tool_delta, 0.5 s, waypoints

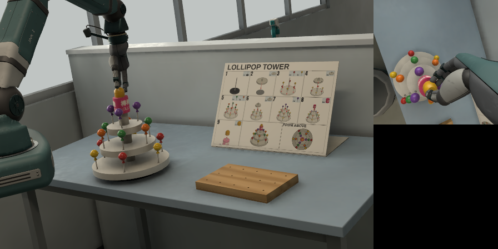R -258 320 1756, -6 80 -60, 9 60 79, 19, tips 15 32 124, 21 65 125, 4 68 125. Base. Camera 598, -3 26 97, 99 13 0

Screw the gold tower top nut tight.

R492499503500576601485t502503500i500498499m500498499 B500500500
